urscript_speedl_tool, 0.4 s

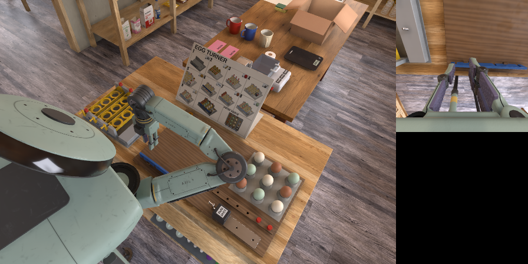R -158 859 595, 0 100 1, 82 1 -57, 30. Base. Camera 985, 3 80 60, 100 -4 0

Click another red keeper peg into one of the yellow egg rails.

speedl(in_tool([0.008, 0.241, 0.001, 0.00, 0.01, 0.02]), a=5)
rq_move(192)
set_base([0.000, 0.000, 0.000])
